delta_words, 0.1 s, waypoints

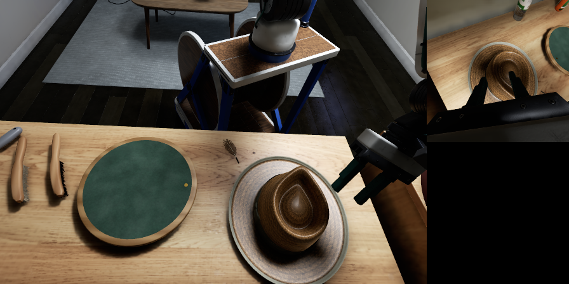R 306 414 173, -43 80 -41, -89 -30 34, 47. Camera 599, 5 82 57, 100 -6 0

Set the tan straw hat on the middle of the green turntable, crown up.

R right 5 tipaway 0
